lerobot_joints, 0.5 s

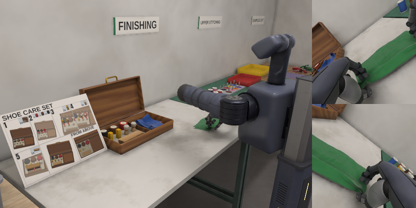R joints 66 72 -84 119 -137 35 -133, 528 -243 26, 20 14 -97, 91 34 24, 26, tips 15 27 124, 24 67 125, 6 68 125, -10 40 65, -21 39 58. L joints 87 -2 -108 111 42 -107 133, 443 -62 26, 25 2 -97, -92 -30 -24, 26, tips 15 -27 124, 23 -66 125, 6 -68 125, -10 -40 65, -21 -39 59. Torso joints 599. Base. Camera -630 1065 680, 79 -52 -33, -55 -84 3
{"right_j1.pos": 66.2, "right_j2.pos": 72.1, "right_j3.pos": -83.8, "right_j4.pos": 119.1, "right_j5.pos": -137.3, "right_j6.pos": 35.1, "right_j7.pos": -132.5, "right_grip.pos": 27, "right_thumb_x.pos": 14.6, "right_thumb_y.pos": 26.6, "right_thumb_z.pos": 124.1, "right_index_x.pos": 23.7, "right_index_y.pos": 66.9, "right_index_z.pos": 125.1, "right_middle_x.pos": 6.3, "right_middle_y.pos": 67.5, "right_middle_z.pos": 124.9, "right_ring_x.pos": -10.2, "right_ring_y.pos": 39.9, "right_ring_z.pos": 65.2, "right_little_x.pos": -21.3, "right_little_y.pos": 38.6, "right_little_z.pos": 58.3, "left_j1.pos": 87.5, "left_j2.pos": -1.8, "left_j3.pos": -108.4, "left_j4.pos": 110.9, "left_j5.pos": 41.5, "left_j6.pos": -107.1, "left_j7.pos": 132.7, "left_grip.pos": 27, "left_thumb_x.pos": 15.1, "left_thumb_y.pos": -26.6, "left_thumb_z.pos": 124.5, "left_index_x.pos": 23.4, "left_index_y.pos": -66.4, "left_index_z.pos": 125.5, "left_middle_x.pos": 6.0, "left_middle_y.pos": -68.1, "left_middle_z.pos": 125.4, "left_ring_x.pos": -9.8, "left_ring_y.pos": -40.3, "left_ring_z.pos": 64.6, "left_little_x.pos": -21.2, "left_little_y.pos": -38.8, "left_little_z.pos": 58.8, "t1.pos": 598.5, "forward.pos": 0.0, "left.pos": 0.0, "turn_left.pos": 0.0}

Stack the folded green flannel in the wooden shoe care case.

{"right_j1.pos": 67.2, "right_j2.pos": 72.9, "right_j3.pos": -83.3, "right_j4.pos": 120.3, "right_j5.pos": -135.6, "right_j6.pos": 36.2, "right_j7.pos": -133.3, "right_grip.pos": 26, "right_thumb_x.pos": 14.6, "right_thumb_y.pos": 26.7, "right_thumb_z.pos": 124.5, "right_index_x.pos": 23.9, "right_index_y.pos": 66.6, "right_index_z.pos": 125.2, "right_middle_x.pos": 6.6, "right_middle_y.pos": 67.1, "right_middle_z.pos": 125.8, "right_ring_x.pos": -10.3, "right_ring_y.pos": 40.0, "right_ring_z.pos": 65.7, "right_little_x.pos": -21.0, "right_little_y.pos": 38.7, "right_little_z.pos": 58.7, "left_j1.pos": 88.2, "left_j2.pos": -1.7, "left_j3.pos": -107.1, "left_j4.pos": 111.6, "left_j5.pos": 42.5, "left_j6.pos": -108.1, "left_j7.pos": 132.2, "left_grip.pos": 26, "left_thumb_x.pos": 15.2, "left_thumb_y.pos": -26.5, "left_thumb_z.pos": 124.6, "left_index_x.pos": 23.8, "left_index_y.pos": -66.9, "left_index_z.pos": 125.6, "left_middle_x.pos": 6.6, "left_middle_y.pos": -67.4, "left_middle_z.pos": 125.5, "left_ring_x.pos": -9.8, "left_ring_y.pos": -40.6, "left_ring_z.pos": 65.8, "left_little_x.pos": -20.8, "left_little_y.pos": -38.8, "left_little_z.pos": 59.2, "t1.pos": 598.5, "forward.pos": 0.0, "left.pos": 0.0, "turn_left.pos": 0.0}
